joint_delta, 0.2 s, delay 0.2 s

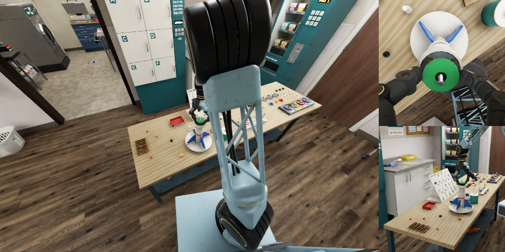R joints -34 22 -37 114 15 50 104, 625 25 269, -1 -3 -100, -43 -90 3, 53, tips 0 -41 176, 30 123 158, 0 35 178, -30 122 159. Torso joints 506. Base. Camera 19 192 876, 67 -10 -74, -14 -99 0

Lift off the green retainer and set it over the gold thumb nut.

R495491496495492512506484t500513498i500486510m500483496r500488510 B500500500
